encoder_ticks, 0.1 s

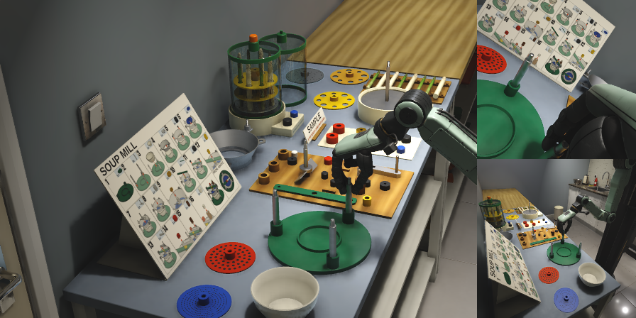R joints -2 -7 131 -1 -85 3, 508 36 111, 5 2 -100, 100 0 5, 3, tips 19 43 148, 32 68 150, 8 61 149, -14 52 68. Torso joints 725. Base. Camera -67 1457 1059, 46 -74 -49, -86 -50 -6
2020,1973,3540,2038,1086,2078,3,19,43,148,32,68,150,8,61,149,-14,52,68,725,0,0,2048

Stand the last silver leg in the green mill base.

2023,1974,3541,2044,1082,2071,3,19,43,147,32,68,150,8,62,149,-14,52,67,725,0,0,2048
